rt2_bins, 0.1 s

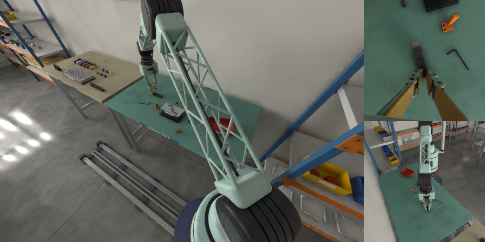R 1017 82 37, 0 0 -100, -24 97 0, 15. Base. Head -21 48. Camera 54 182 686, 63 -24 -74, -35 -94 0

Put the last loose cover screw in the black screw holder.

0 128 128 128 128 128 128 233 128 128 128 128 128
